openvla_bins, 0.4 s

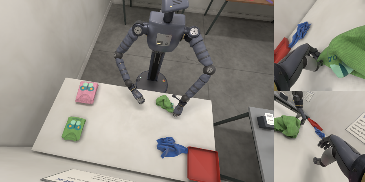R 47 95 1283, 30 70 65, 57 42 -71, 46, tips 15 16 124, 21 77 125, 4 78 125, -13 78 122, -27 81 109. L 389 221 1312, 2 39 92, 50 -80 33, 4, tips 16 -40 122, 21 -59 125, 4 -60 124, -13 -56 122, -28 -58 109. Base. Camera 1298, 1 -42 -91

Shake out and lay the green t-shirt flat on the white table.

128 128 128 128 128 128 124 128 128 128 128 128 128 128 128 128 128 128 128 128 128 128 127 118 111 128 128 128 0 128 128 128 128 128 128 128 128 128 128 128 128 128 129 128 128 128 128
